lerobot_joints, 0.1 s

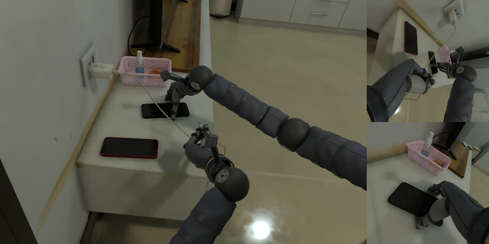R joints 69 17 -44 56 25 -75 58, 778 -202 381, 14 19 -97, 86 -50 3, 96, tips 15 -9 124, 21 103 125, 4 107 126, -12 103 121, -28 100 105. L joints 44 9 -60 116 -7 -75 160, 540 -119 475, 52 -85 -2, -75 -47 46, 0, tips 25 -43 123, 21 -56 127, 4 -46 124, -11 -42 118, -27 -49 109. Torso joints 86. Camera 156 360 983, 55 -56 -62, -66 -74 9
{"right_j1.pos": 68.5, "right_j2.pos": 17.0, "right_j3.pos": -43.9, "right_j4.pos": 56.3, "right_j5.pos": 25.1, "right_j6.pos": -74.6, "right_j7.pos": 58.5, "right_grip.pos": 100, "right_thumb_x.pos": 14.6, "right_thumb_y.pos": -8.6, "right_thumb_z.pos": 124.1, "right_index_x.pos": 21.1, "right_index_y.pos": 103.0, "right_index_z.pos": 125.1, "right_middle_x.pos": 4.0, "right_middle_y.pos": 106.9, "right_middle_z.pos": 125.6, "right_ring_x.pos": -12.4, "right_ring_y.pos": 102.5, "right_ring_z.pos": 121.4, "right_little_x.pos": -27.9, "right_little_y.pos": 99.9, "right_little_z.pos": 104.7, "left_j1.pos": 43.9, "left_j2.pos": 8.5, "left_j3.pos": -59.9, "left_j4.pos": 116.2, "left_j5.pos": -6.7, "left_j6.pos": -75.0, "left_j7.pos": 159.7, "left_grip.pos": 0, "left_thumb_x.pos": 24.8, "left_thumb_y.pos": -43.3, "left_thumb_z.pos": 122.8, "left_index_x.pos": 21.0, "left_index_y.pos": -56.1, "left_index_z.pos": 127.2, "left_middle_x.pos": 4.4, "left_middle_y.pos": -46.0, "left_middle_z.pos": 123.5, "left_ring_x.pos": -10.9, "left_ring_y.pos": -42.4, "left_ring_z.pos": 118.1, "left_little_x.pos": -27.2, "left_little_y.pos": -48.7, "left_little_z.pos": 109.5, "t1.pos": 85.7}

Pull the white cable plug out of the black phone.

{"right_j1.pos": 62.2, "right_j2.pos": 23.0, "right_j3.pos": -39.9, "right_j4.pos": 66.4, "right_j5.pos": 28.2, "right_j6.pos": -68.5, "right_j7.pos": 58.7, "right_grip.pos": 100, "right_thumb_x.pos": 14.6, "right_thumb_y.pos": -8.6, "right_thumb_z.pos": 124.3, "right_index_x.pos": 21.0, "right_index_y.pos": 103.0, "right_index_z.pos": 125.5, "right_middle_x.pos": 4.0, "right_middle_y.pos": 103.9, "right_middle_z.pos": 125.6, "right_ring_x.pos": -12.4, "right_ring_y.pos": 102.2, "right_ring_z.pos": 121.3, "right_little_x.pos": -28.1, "right_little_y.pos": 101.8, "right_little_z.pos": 104.0, "left_j1.pos": 43.9, "left_j2.pos": 8.5, "left_j3.pos": -59.9, "left_j4.pos": 116.2, "left_j5.pos": -6.7, "left_j6.pos": -75.0, "left_j7.pos": 159.8, "left_grip.pos": 0, "left_thumb_x.pos": 24.1, "left_thumb_y.pos": -89.0, "left_thumb_z.pos": 88.0, "left_index_x.pos": 17.8, "left_index_y.pos": -20.7, "left_index_z.pos": 108.0, "left_middle_x.pos": 5.8, "left_middle_y.pos": -35.9, "left_middle_z.pos": 116.5, "left_ring_x.pos": -11.6, "left_ring_y.pos": -41.3, "left_ring_z.pos": 118.4, "left_little_x.pos": -27.2, "left_little_y.pos": -48.4, "left_little_z.pos": 108.7, "t1.pos": 85.7}
